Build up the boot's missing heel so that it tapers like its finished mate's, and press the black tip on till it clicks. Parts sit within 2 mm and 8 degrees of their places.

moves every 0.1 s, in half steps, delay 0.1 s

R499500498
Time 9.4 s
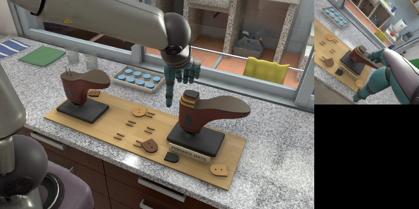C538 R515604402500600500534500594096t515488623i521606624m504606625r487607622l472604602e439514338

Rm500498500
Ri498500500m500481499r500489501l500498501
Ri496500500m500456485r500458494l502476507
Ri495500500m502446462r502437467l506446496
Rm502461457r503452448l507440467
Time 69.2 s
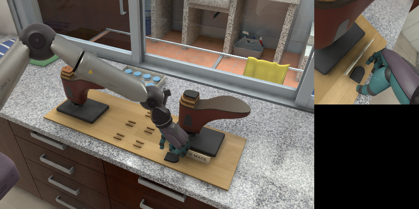C538 R516684420493600502593508463041t515508625i515585626m506543574r490540566l479539559e420580427

R497540502490508476500i500498500m500500498l501500499
R500534500m500500497r500500498l500501498
R499522498t500499500i500501500m500500501r500500501l500500501
Rr500500502
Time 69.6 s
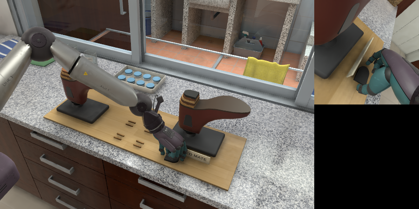C538 R516689420500600499592500461039t515509625i515584626m506543573r490540565l479539559e417587435

hold
Rm500500501
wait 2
R499500498t500504500i499496500
Ri500496500
hold
Rt500503500i500496500
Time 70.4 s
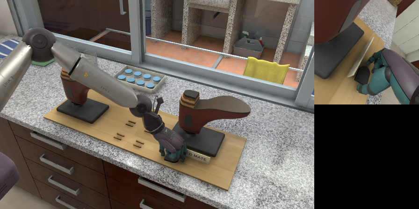C538 R516689420500600499592500461035t515512625i515581626m506543574r490540566l479539560e417587435

R499500498t500503500i500496500
Rt500503500i500495500
Rt500504500i500495500
Ri500495500
Rt500504500i500494500
Rt501502499i501496499
Rm500500498r500500498l500500498
hold
R494490499t500502500i500498500m500500498r500500498
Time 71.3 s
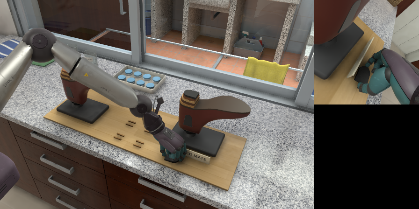C538 R517689420500600499592499461031t515514624i515576625m506543573r490540565l479539558e417587435

R492470498
R482444497t500501500i500499500
R468418498
R450398503502494499500
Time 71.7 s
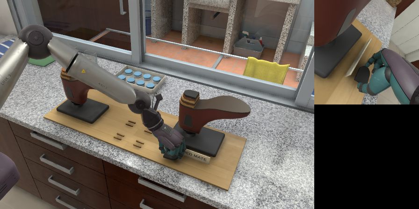C538 R513680420500600499592499461031t515513624i515576625m506543572r490540564l479539558e413582434

R431382510500484500500t500502500
R419380518500466500500
R416390524500448500500
R420408526500434500500
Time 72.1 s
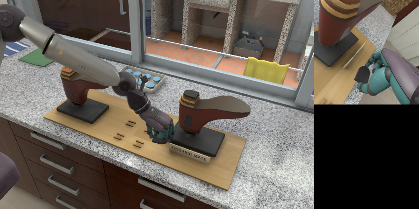C538 R500660423501600500598499482031t515514624i515577625m506543572r490540564l479539558e399563426

R426422532499426503500i500498500
R428430536499424503500
R428434540500424500500
R428438543500424500500
